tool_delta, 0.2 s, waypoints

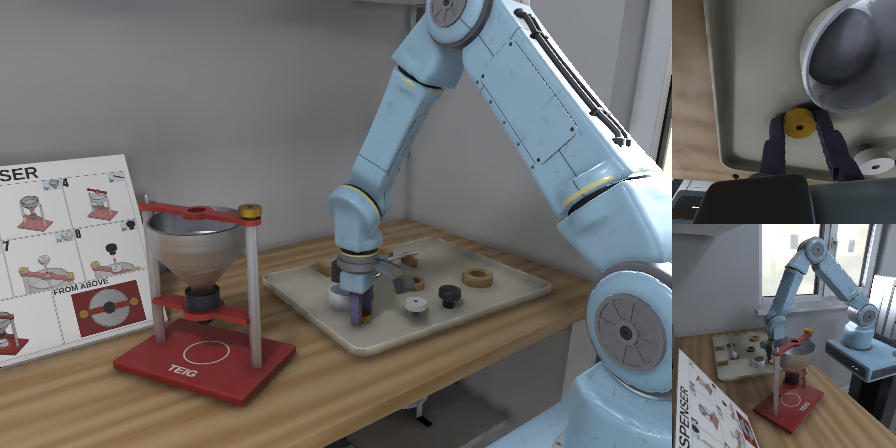R 39 421 829, 0 100 -1, 49 0 87, 29. Base. Camera 441, 0 30 95, 100 -1 0

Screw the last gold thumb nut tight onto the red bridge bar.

R500499486500500499472 B500500500
